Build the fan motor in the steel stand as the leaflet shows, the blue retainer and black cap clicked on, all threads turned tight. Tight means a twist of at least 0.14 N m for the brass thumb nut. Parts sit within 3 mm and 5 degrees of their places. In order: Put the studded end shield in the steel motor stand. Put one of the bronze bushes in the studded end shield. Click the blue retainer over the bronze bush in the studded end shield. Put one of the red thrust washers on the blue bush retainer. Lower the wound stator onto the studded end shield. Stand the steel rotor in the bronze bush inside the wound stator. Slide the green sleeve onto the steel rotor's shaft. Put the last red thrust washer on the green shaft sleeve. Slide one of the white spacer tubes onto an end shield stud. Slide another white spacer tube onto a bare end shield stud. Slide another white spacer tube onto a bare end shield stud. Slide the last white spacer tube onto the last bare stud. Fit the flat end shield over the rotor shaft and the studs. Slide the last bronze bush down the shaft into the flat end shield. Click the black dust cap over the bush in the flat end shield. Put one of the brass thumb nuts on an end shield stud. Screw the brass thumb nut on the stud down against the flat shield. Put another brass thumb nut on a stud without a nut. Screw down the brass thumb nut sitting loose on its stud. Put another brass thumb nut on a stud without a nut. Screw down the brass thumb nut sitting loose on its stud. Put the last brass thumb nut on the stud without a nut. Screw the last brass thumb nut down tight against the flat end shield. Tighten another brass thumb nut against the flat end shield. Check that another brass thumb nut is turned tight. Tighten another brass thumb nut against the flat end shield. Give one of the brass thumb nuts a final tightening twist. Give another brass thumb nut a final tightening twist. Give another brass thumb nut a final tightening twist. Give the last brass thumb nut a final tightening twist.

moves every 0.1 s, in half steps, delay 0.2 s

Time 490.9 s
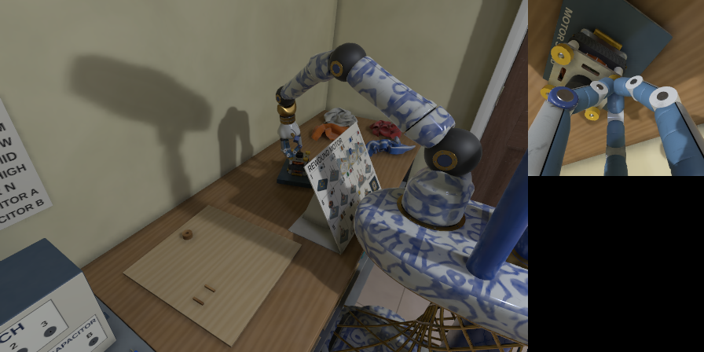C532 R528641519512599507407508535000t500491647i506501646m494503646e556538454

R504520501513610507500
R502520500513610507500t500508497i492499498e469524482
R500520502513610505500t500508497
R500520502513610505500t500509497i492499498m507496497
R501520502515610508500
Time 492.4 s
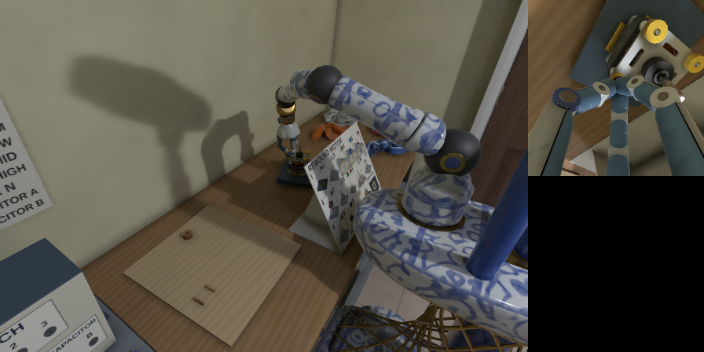C532 R528641519512599506594491467000t500493647i508502647m497507646e540549442

R506522501502524500500
hold
hold
R506510501
R506498501
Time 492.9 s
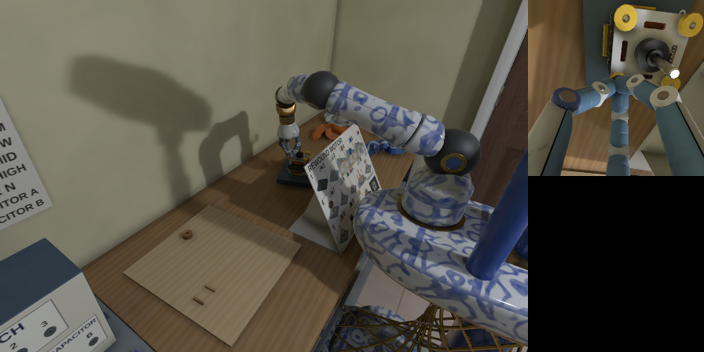C532 R527641519512599507575496434000t500492648i508501647m498506645e538552440

R506488501
R506478501
R502482500
hold
hold
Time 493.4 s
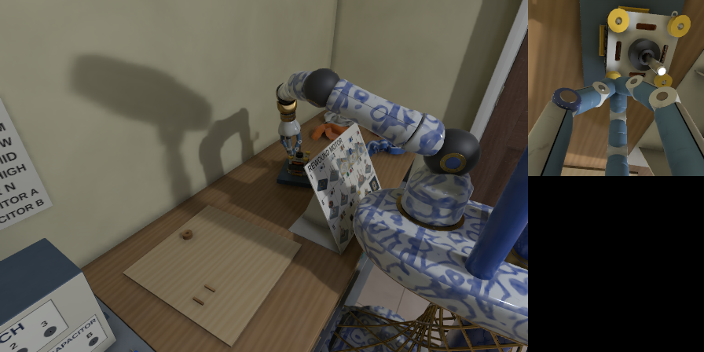C532 R529638519512599507574495433000t500492648i507501647m496505646e538551440

hold
R500478500
R500456500
R500454500t500506497i493499497m503495498
R500462500t500505497
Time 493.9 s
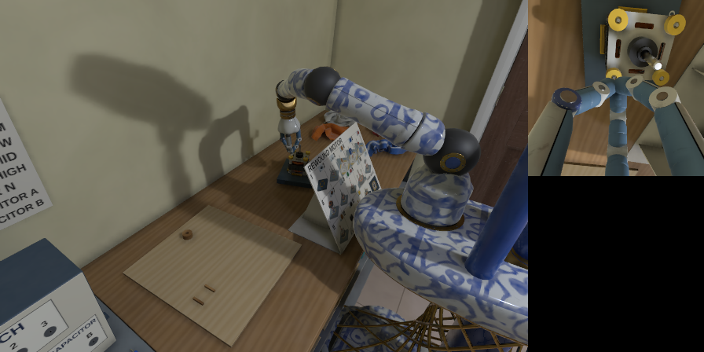C532 R528634519512599506574495433000t500492648i507502647m496505646e539550439

R500478500m503495498
Ri494499497m503496497
Rt500505497m503496497
hold
Rt500504498i494500498m502496498
Rt500493502i504505502m493502503
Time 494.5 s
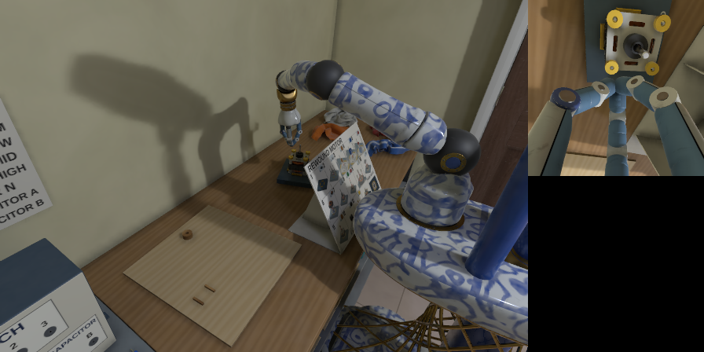C532 R528628519512599507574495433000t500492647i507502647m495505646e540546438

Rt500470507i521515507m478510507
Rt500446505i545528506m447529505
Rt500439497i555532498m445531499
Rt500464495i544525493m460523495
Rt500480494i525515492m477513492
Rt500491497i511506496
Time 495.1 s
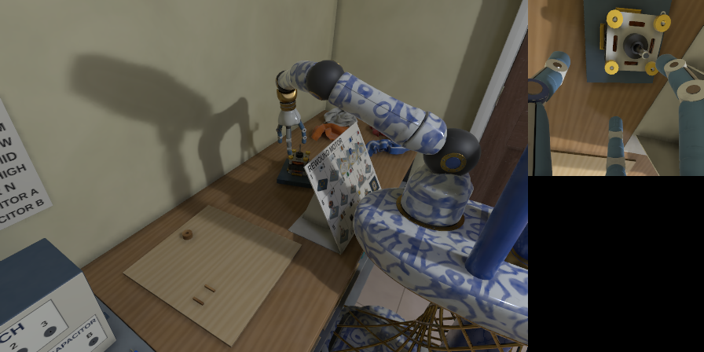C532 R528628519512599506574495433114t500432651i554532653m444532653e540546439

Rt500493497m495503497
Rt500497499
Rt500498500
R500500500500498500500t500505500i497498500m503499500
R500500500498486500500t500513500i492495500m508496500
